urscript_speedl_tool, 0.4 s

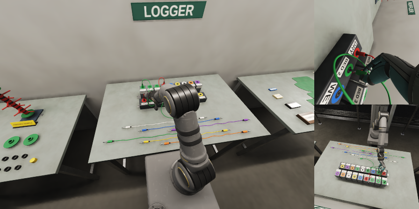R -47 596 583, 26 71 66, -93 0 37, 3, tips 13 29 104, 14 51 105, 6 38 53. Base. Camera 1546, 0 77 64, 100 0 0

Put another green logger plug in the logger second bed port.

speedl(in_tool([0.018, -0.005, 0.014, 0.00, 0.02, 0.06]), a=5)
rq_move(255)
set_thumb([0.002, 0.030, -0.011])
set_index([0.005, -0.027, -0.015])
set_middle([0.000, 0.000, 0.000])
set_base([0.000, 0.000, 0.000])
